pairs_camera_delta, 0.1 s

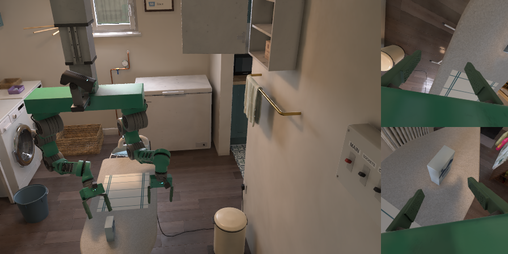R -454 430 1552, 43 88 -22, -64 12 -76, 104. L -160 384 1627, -6 94 32, -97 2 -25, 104. Base. Camera 2047, -2 -89 -45

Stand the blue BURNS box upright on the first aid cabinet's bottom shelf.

R: position x=+9 y=-4 z=+6 rotation rx=-4.6 ry=+9.6 rz=-1.7 | L: position x=+0 y=+0 z=+0
